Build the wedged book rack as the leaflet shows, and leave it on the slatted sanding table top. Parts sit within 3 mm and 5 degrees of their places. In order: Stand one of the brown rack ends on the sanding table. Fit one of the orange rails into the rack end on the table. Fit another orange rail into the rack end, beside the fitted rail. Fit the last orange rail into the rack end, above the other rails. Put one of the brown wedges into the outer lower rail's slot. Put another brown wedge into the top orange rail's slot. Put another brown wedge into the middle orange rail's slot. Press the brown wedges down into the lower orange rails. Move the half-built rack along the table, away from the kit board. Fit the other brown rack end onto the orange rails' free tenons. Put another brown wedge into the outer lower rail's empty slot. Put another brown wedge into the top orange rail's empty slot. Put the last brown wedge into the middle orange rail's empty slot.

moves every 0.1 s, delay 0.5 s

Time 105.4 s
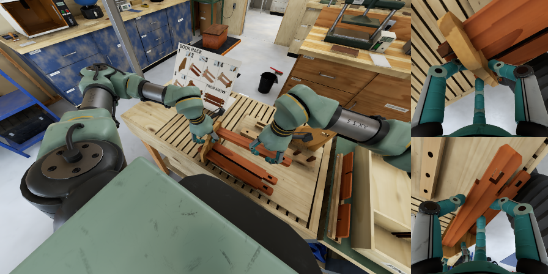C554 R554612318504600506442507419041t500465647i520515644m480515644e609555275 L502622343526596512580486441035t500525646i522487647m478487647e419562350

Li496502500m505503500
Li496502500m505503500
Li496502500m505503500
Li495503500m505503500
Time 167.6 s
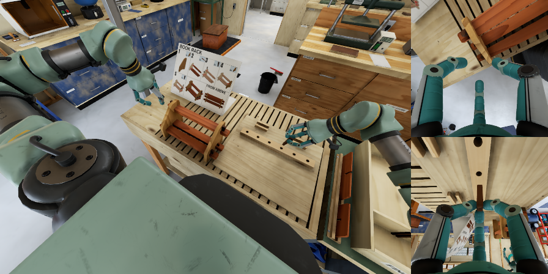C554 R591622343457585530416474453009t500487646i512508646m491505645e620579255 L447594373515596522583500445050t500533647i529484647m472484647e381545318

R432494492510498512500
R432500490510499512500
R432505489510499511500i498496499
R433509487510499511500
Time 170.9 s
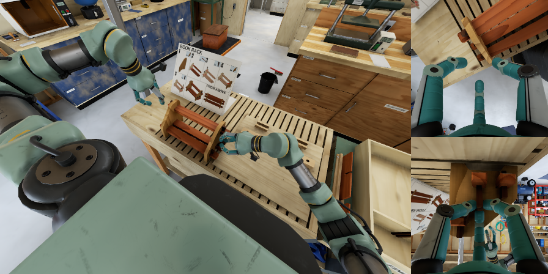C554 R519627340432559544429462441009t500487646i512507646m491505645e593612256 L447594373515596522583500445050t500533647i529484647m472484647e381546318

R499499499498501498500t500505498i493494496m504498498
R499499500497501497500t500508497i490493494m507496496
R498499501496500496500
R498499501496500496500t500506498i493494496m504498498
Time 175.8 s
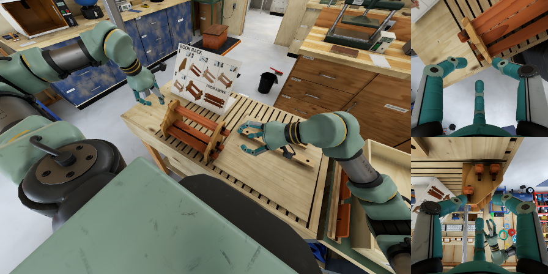C554 R537603329440570540423464447050t500467646i529517647m471517646e611593256 L447594373515596522583500445050t500533647i529484647m472484647e381546318

hold
hold
hold
hold
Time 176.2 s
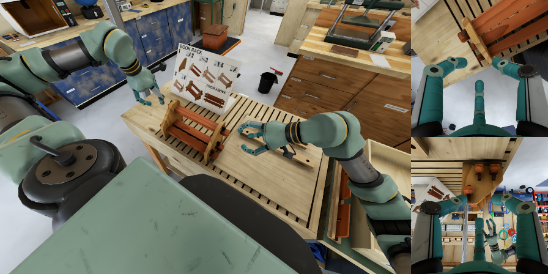C554 R537603329440570539423464447050t500467646i529517647m471517646e611593256 L447594373515596522583500445050t500533647i529484647m472484647e381546318

hold
hold
hold
hold
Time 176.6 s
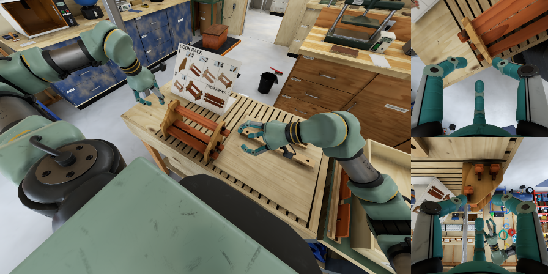C554 R537603329440570539423464447050t500467646i529517647m471517646e611593256 L447594373515596522583500445050t500533647i529484647m472484647e381545318

done
